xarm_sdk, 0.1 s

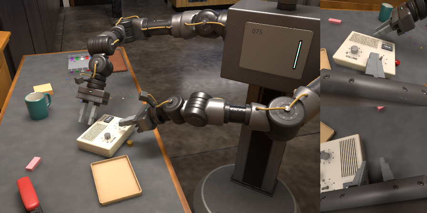R 524 -529 50, 62 8 -78, 13 -99 0, 31. L 497 -379 79, 21 -88 -43, -97 -23 0, 0. Camera 1144 158 654, -73 -44 -52, -51 86 0
right.set_servo_cartesian([524.4, -529.1, 49.6, -180.0, -39.0, 7.5])
right.set_gripper_position(237)
left.set_servo_cartesian([497.4, -378.8, 78.7, -179.5, -64.8, -77.2])
left.set_gripper_position(0)

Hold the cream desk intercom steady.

right.set_servo_cartesian([527.1, -521.2, 81.3, -179.7, -39.0, 7.5])
left.set_servo_cartesian([497.1, -378.7, 78.9, -179.4, -64.8, -77.2])
